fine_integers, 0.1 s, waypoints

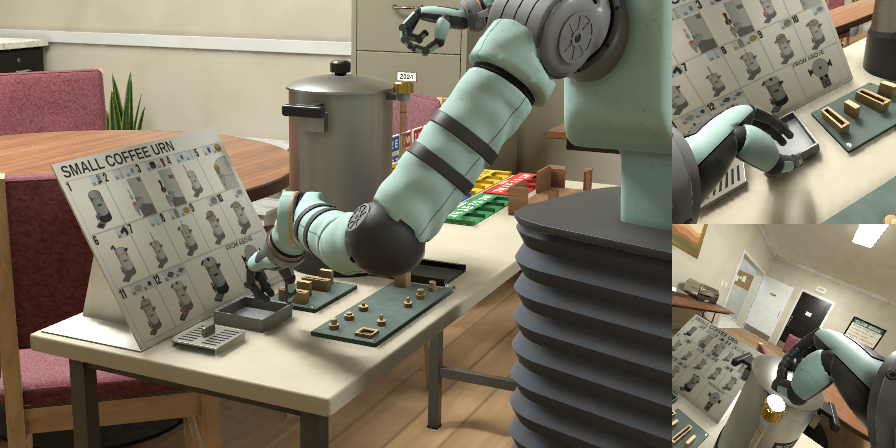R 557 -81 403, 21 58 -79, 79 38 49, 0, tips 14 33 89, 16 43 91, 6 37 57. L 503 261 47, 14 -41 -90, -94 -33 0, 24, tips 13 -21 105, 20 -58 105, 5 -57 105. Base. Camera -718 1245 548, 72 -65 -24, -67 -74 0
55732,-8096,40282,-13887,-25280,-9761,0,1412,3345,8932,1628,4265,9091,566,3660,5700,50254,26137,4704,23140,-16384,5291,2390,1263,-2091,10451,2027,-5754,10539,509,-5728,10496,0,0,0

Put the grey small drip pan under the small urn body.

55751,-8161,40273,-13885,-25279,-9764,0,1478,3514,8885,1651,4061,8997,565,3689,5649,50254,26141,4713,23036,-16551,5300,2390,1273,-2120,10427,2005,-5733,10557,507,-5722,10515,-48,86,-10
